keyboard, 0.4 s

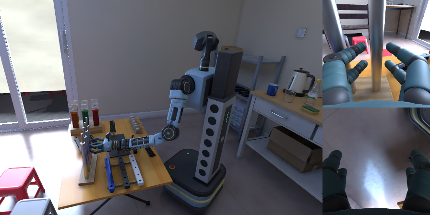R 213 722 1723, 1 100 0, -13 0 -99, 112, tips 19 -66 131, 19 66 131, -19 66 131, -19 -66 131. L -396 728 1007, -100 -1 -9, -9 0 100, 32, tips 19 24 131, 19 -24 131, -19 -24 131, -19 24 131. Base. Camera 1303, 3 40 91, 100 -6 0

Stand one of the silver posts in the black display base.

L> x29 thumb 0 -5 -3 index 0 10 -6 middle 0 10 -6 ring 0 -10 -6
